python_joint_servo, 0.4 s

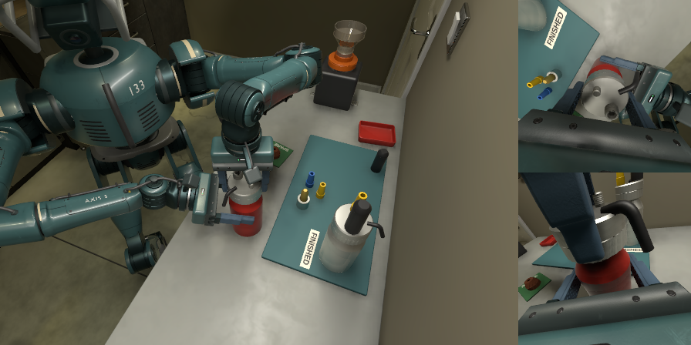R joints 93 12 -104 106 3 -29 -86, 446 201 940, 43 87 -23, 90 -44 1, 75. L joints 111 43 -86 98 -72 106 -148, 443 195 1010, 0 0 -100, -43 -90 0, 72. Torso joints 269. Base. Camera 791 58 1502, -57 28 -77, 44 90 0
right.servo_j([1.632, 0.206, -1.811, 1.851, 0.051, -0.507, -1.509])
right.gripper.move(0.075)
left.servo_j([1.933, 0.755, -1.496, 1.705, -1.255, 1.850, -2.582])
left.gripper.move(0.072)
torso.move(0.269)
base.move(0.000, 0.000, 0.000)

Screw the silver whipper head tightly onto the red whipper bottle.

right.servo_j([1.620, 0.206, -1.812, 1.847, 0.042, -0.504, -1.510])
right.gripper.move(0.063)
left.servo_j([1.916, 0.755, -1.480, 1.707, -1.259, 1.857, -2.835])
left.gripper.move(0.059)
torso.move(0.270)
